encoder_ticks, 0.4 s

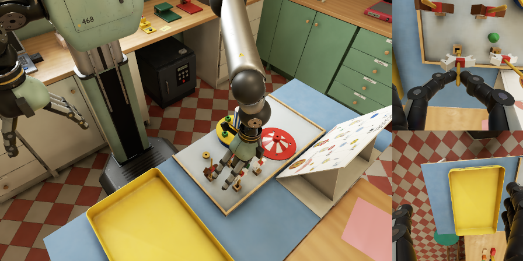R joints 145 54 -129 125 -80 29 63, 425 -299 396, 0 0 -100, 0 100 0, 126, tips 0 -75 145, 23 74 147, 0 74 147, -23 74 147. L joints 91 5 -117 48 -70 19 45, 668 110 159, 0 0 -100, 0 100 0, 2, tips 0 12 145, 23 -93 137, 0 -8 147, -23 -94 136. Torso joints 799. Base. Camera 913 -256 811, -52 40 -76, 62 78 -2
3698,2661,580,3469,1136,2376,2762,126,0,-75,145,23,74,147,0,74,147,-23,74,147,3087,2107,716,2591,1250,2261,2564,2,0,12,145,23,-93,137,0,-8,147,-23,-94,136,799,0,0,2048

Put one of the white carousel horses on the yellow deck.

3698,2662,580,3469,1136,2376,2761,126,0,-75,145,23,74,147,0,74,147,-23,74,147,3091,2108,712,2595,1251,2266,2543,0,0,7,144,23,-88,140,0,-2,143,-23,-95,136,799,0,0,2048
